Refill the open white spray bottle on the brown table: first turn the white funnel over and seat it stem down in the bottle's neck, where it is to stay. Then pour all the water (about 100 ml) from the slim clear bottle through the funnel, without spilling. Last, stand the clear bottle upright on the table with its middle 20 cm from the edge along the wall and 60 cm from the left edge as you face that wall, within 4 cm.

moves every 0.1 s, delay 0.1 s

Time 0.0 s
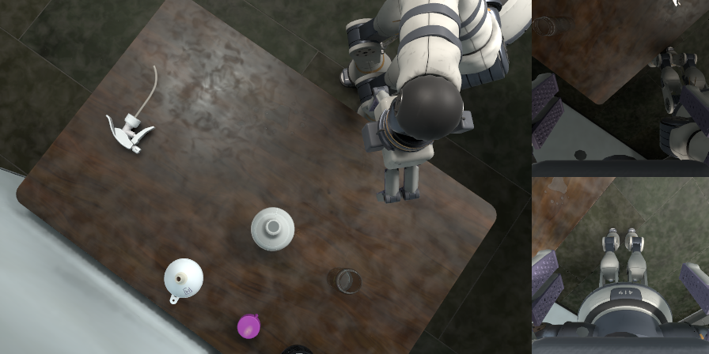C581 R523727381500600500485500599120e526688446 L541704290500600500484500599120e556680347

hold
L496504496498501498500
L491510488494503495496
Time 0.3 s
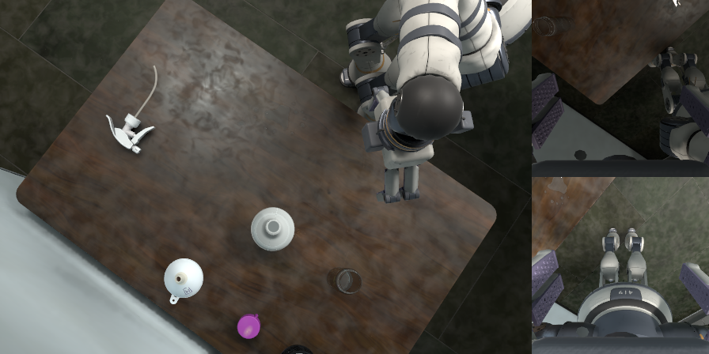C581 R523727381500600500485500599120e526688446 L541704290500600500484500599120e556680347

L481518476488507491500
L472524463482513487495
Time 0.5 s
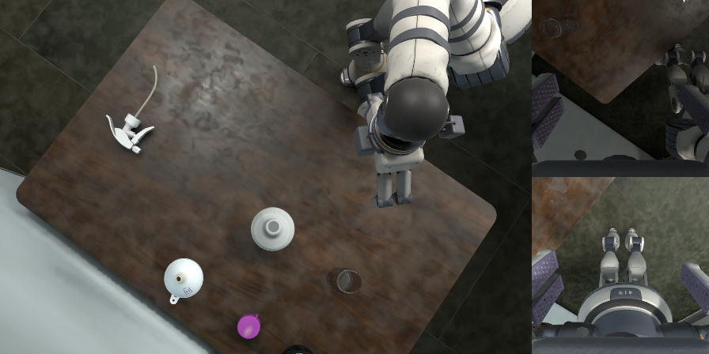C581 R523727381500600500485500599120e526688446 L538707287504600495487506599116e554681347

L464526454478520486500
L459524450476525486500e471524499
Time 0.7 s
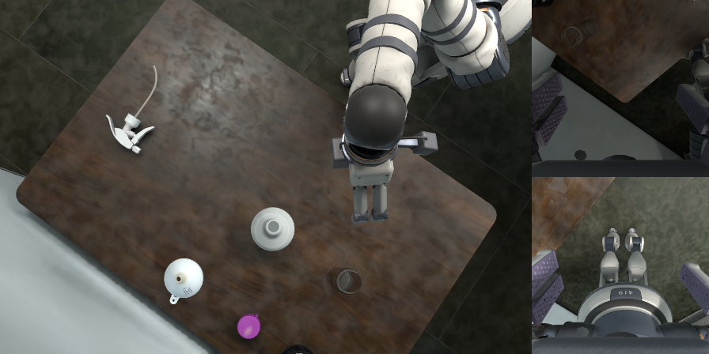C581 R523727381500600500485500599120e526688446 L532712279513597481498519598114e549684347

L455519451477529488500e475523500
L452516454477531489496e478521501
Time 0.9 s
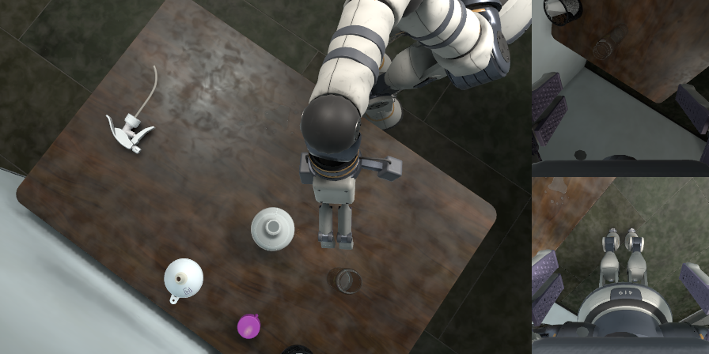C581 R523728381500600500485500599120e526688446 L524716269517592464518533593114e544688346

L448515457478533491500e483518503
L445516461479534492500
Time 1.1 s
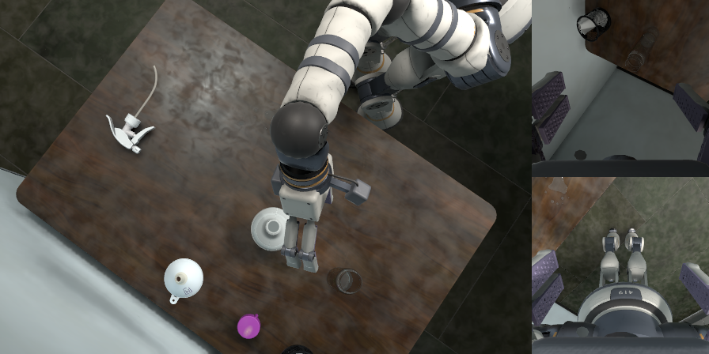C581 R523727381500600500485500599120e526688446 L512720258513582445545545577110e537694345

L441517466480534492500
L440519471481534492495
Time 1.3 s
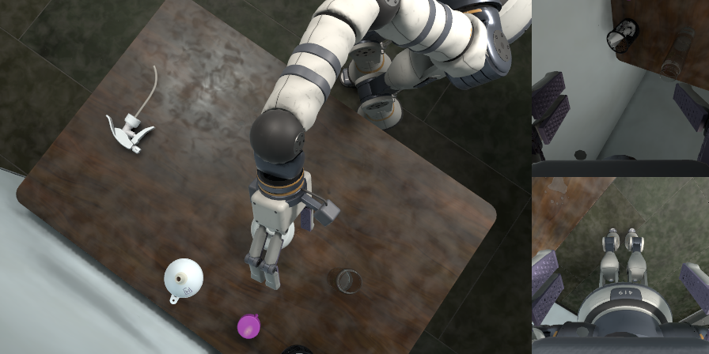C581 R523727381500600500485500599120e526688446 L503723253506576435560549563110e536696345

L439524477482534493500
L441529482482533493500e488517499
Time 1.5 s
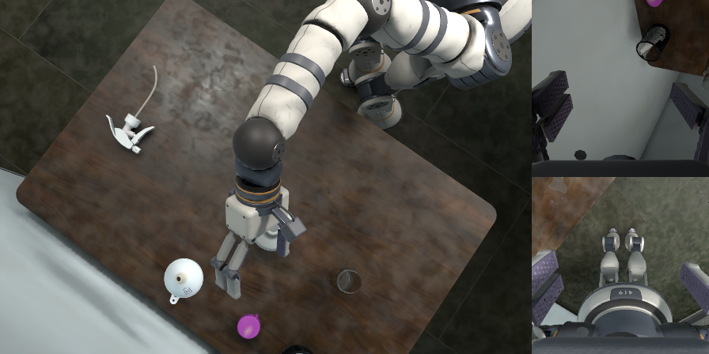C581 R523727381500600500485500599120e526688446 L488728246491566426578551536105e533700343

L443536489482531493500
L447543494483529493500
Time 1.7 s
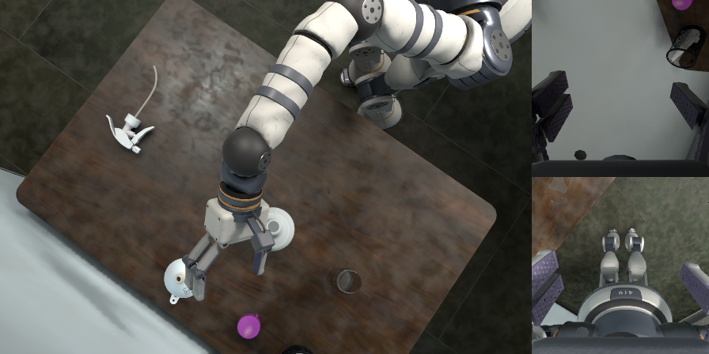C581 R523727381500600500485500599120e526688446 L480733244481560422585550518105e531702343

L455548500484526493500
L462555504485523493500
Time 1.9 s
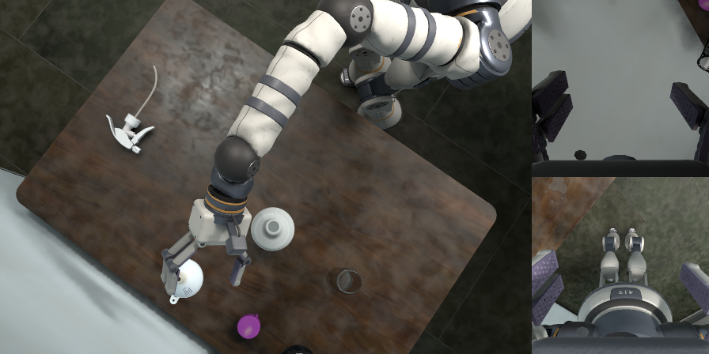C581 R523727381500600500485500599120e526688446 L469742243470553421589546497105e529706342

L471559508486520493500
L480563511487518492500
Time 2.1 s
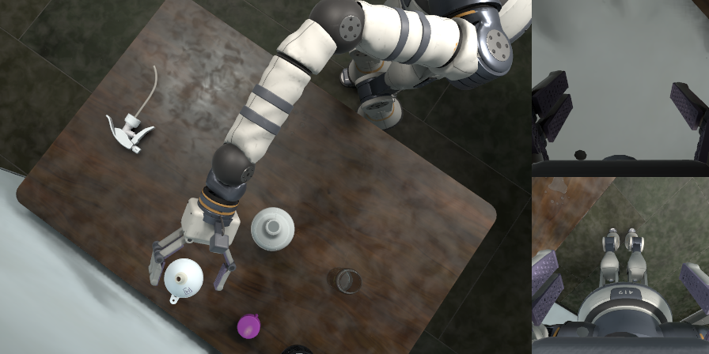C581 R523727381500600500485500599120e526688446 L462753244461547421589540479105e526711342

L490566514487515491500
L498566516489512491500
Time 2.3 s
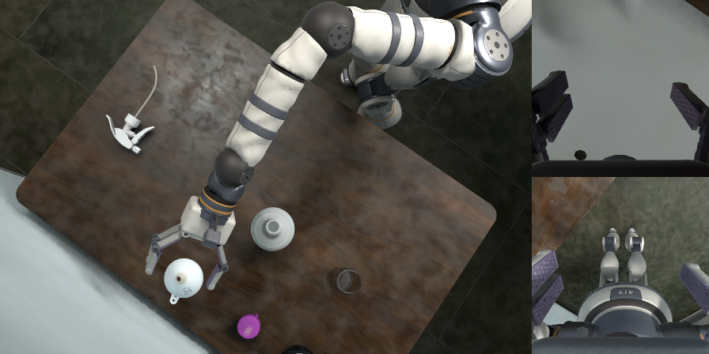C581 R523727381500600500485500599120e526688446 L459766246454542422588532466105e524716341

L504563517490510491500e491539512
L509557516492508491500e494538513
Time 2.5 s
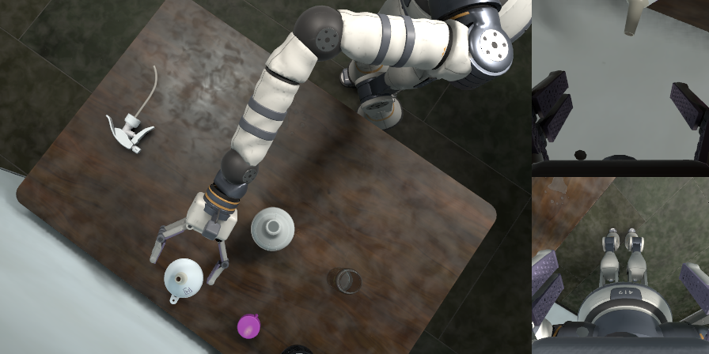C581 R523727381500600500485500599120e526688446 L459782250450539423587522455105e520728345

L511545513493506493500e497532512
L509531509496503495500
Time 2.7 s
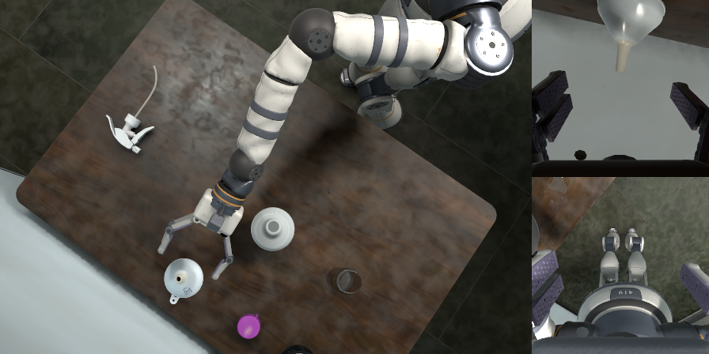C581 R523727381500600500485500599120e526688446 L461790252449538423586516451105e520732346

L505515505498501497500
hold
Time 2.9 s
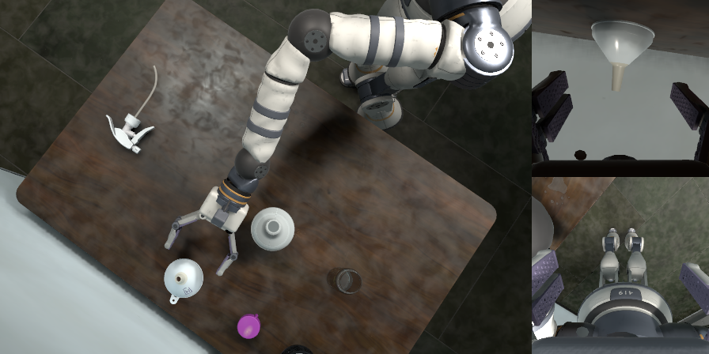C581 R523727381500600500485500599120e526688446 L463795254449537423585512449105e520737348

hold
hold
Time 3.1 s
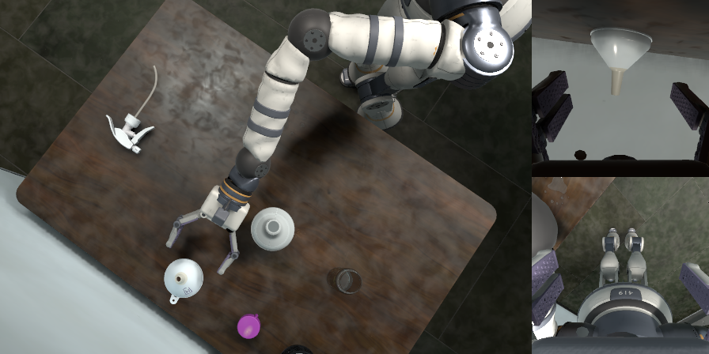C581 R523727381500600500485500599120e526688446 L463796254449538423585511449105e520739349

L496508494
L492516488
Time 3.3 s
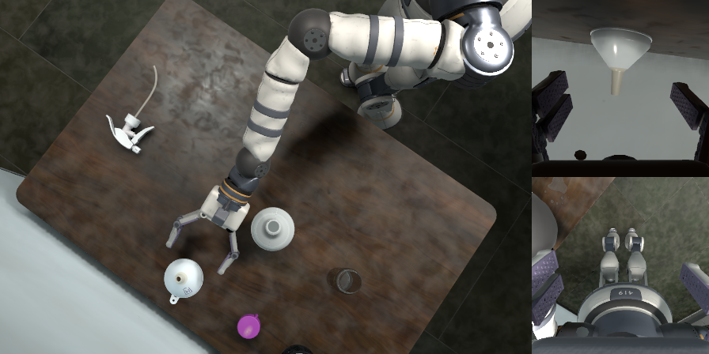C581 R523727381500600500485500599120e526688446 L463796254449538423585511449105e520739349

L487523482
L485522478
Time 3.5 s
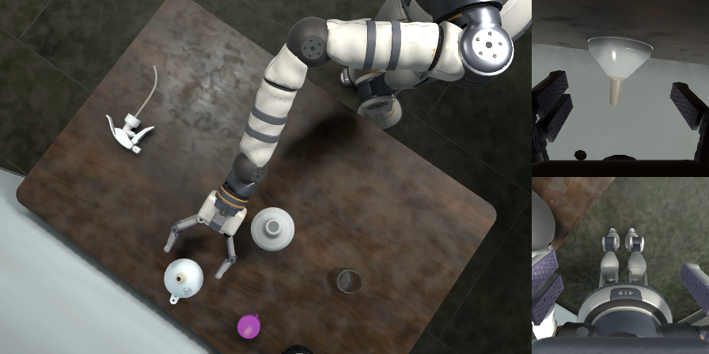C581 R523727381500600500485500599120e526688446 L460801250449538423586511450105e519745345

L485519479
L487514482
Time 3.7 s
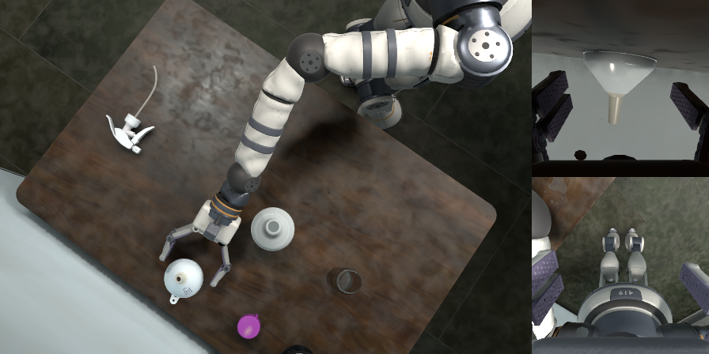C581 R523727381500600500485500599120e526688446 L458805246450538422586511450105e519749342

L491508488
L494504492
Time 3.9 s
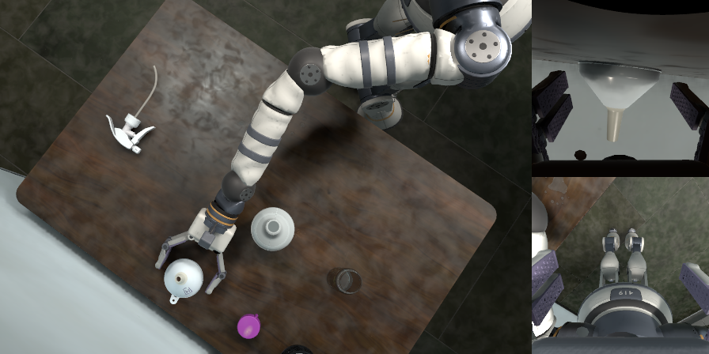C581 R523727381500600500485500599120e526688446 L455807243449538423586511450105e520757336

L497502496
hold
